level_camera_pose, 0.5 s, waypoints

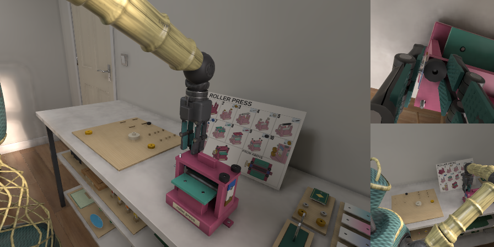R 42 273 549, 1 100 0, 74 -1 -67, 30. Base. Camera 442, 2 35 94, 100 -7 0
R510568387501600500574499433030 B500500500

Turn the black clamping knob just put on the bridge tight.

R511568385500600500574500433029
